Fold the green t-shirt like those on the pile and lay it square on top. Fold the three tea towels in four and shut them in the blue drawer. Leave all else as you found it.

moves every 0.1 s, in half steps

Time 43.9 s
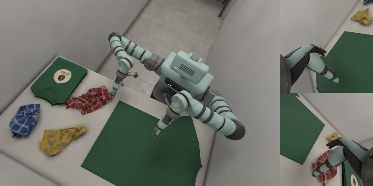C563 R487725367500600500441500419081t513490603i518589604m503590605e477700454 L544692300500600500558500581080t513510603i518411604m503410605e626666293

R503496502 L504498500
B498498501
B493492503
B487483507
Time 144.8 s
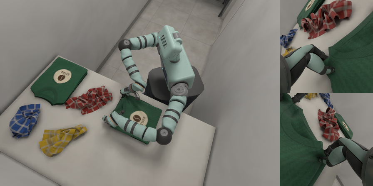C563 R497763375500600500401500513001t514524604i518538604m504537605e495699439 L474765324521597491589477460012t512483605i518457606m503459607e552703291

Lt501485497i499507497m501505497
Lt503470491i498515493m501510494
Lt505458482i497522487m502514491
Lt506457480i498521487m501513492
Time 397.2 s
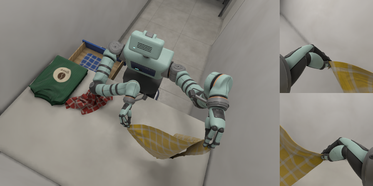C563 R502696303523560423429457444000t512536605i518540605m503540606e453724370 L564619268483566427516575564000t511464604i518461604m503462605e598672333

R431464527505502531500e450474515 L519564499503510499500
R432462525507502532500 L519570499504510500500
R437460526507502532500 L516574500505508499500m502512492
R442460524507502532500m502486491 L515576502504508498500
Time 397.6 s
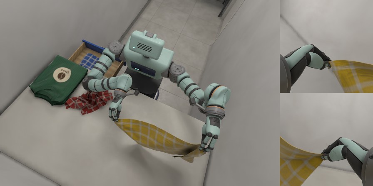C563 R488689308507567427441444442000t512536605i519540605m503540606e443718373 L567636267479568429520574565000t511464604i518461604m503462605e610686331

R448462523507502532500 L514578504503510499500
R456464521505502531500e467464518 L512578503503510499500
R462466517506502529500 L510578503503508499500e557548521
R465470517509502528500 L509580505503508499500e553548524
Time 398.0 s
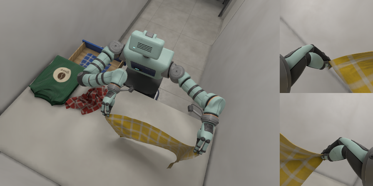C563 R478682311490571430454435440000t512536605i519540605m503540606e436710377 L570654267475568432525573564000t511464604i518461604m503462605e624698334

R469470517507502527500 L509580505503508499500
R473472515506504529500 L507580504504508500500
R477474512507504527500 L507576504503508499500
R486480508506502522500 L504558505503506499500
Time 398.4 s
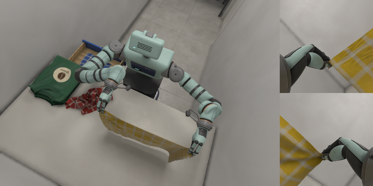C563 R472677314474571435467430437000t512536605i519540605m503540606e433704379 L572672268471569434528572563000t511464604i518461604m503462605e634709340

R493486508504500514500 L502536504
R496492507501500505500 L500516504
R497496505
hold
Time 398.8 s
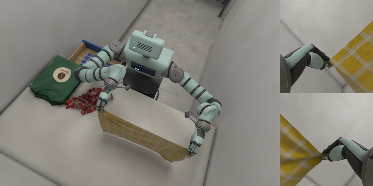C563 R471676314471571436470430436000t512536605i519540605m503540606e433702380 L572675268471570435529571564000t511464604i518461604m503462605e636712342

hold
L501498503
hold
hold
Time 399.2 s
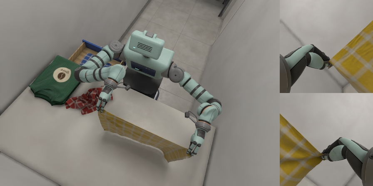C563 R471676314471571436470429436000t512536605i519540605m503540606e433702380 L572676268471570435529571564000t511464604i518461604m503462605e637712342

hold
hold
hold
hold
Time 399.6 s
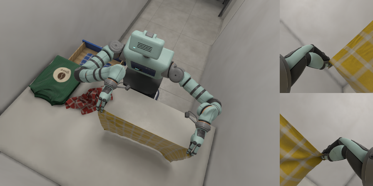C563 R471676314471571436470429436000t512536605i519540605m503540606e433702380 L572676268471570435529571564000t511464604i518461604m503462605e636712342

hold
hold
hold
hold
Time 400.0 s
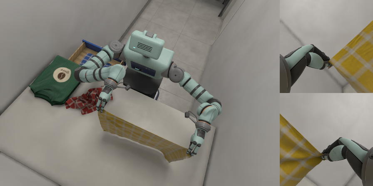C563 R471676314471571436470429436000t512536605i519540605m503540606e433702380 L572676268471570435529571564000t511464604i518461604m503462605e636712342

hold
hold
hold
hold
